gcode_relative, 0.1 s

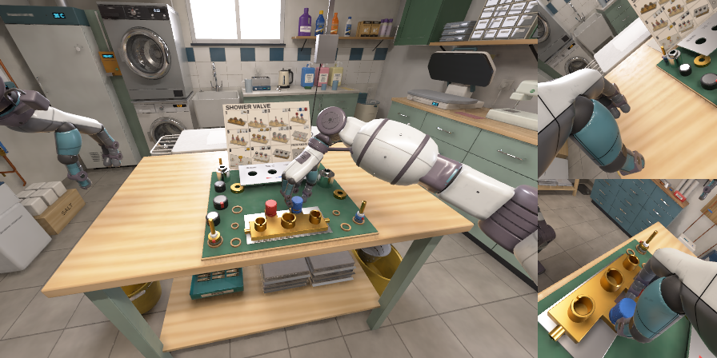R 715 -190 76, 0 0 -100, -29 96 0, 17, tips 21 32 154, 23 84 155, 8 54 92. L 722 318 236, 1 0 -100, -98 18 -1, 75, tips 21 -11 154, 30 -105 155, 6 -106 154. Base. Head -10 33. Camera 239 -15 481, 83 -14 -55, -17 -99 0

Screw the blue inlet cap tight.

T1 G91 G1 X0.3 Y-0.3 Z0.4 A0.1 B-0.1 C-6.2 S0.4
T2 G91 G1 X0.0 Y0.0 Z0.0 A0.0 B0.0 C0.0 S75.1
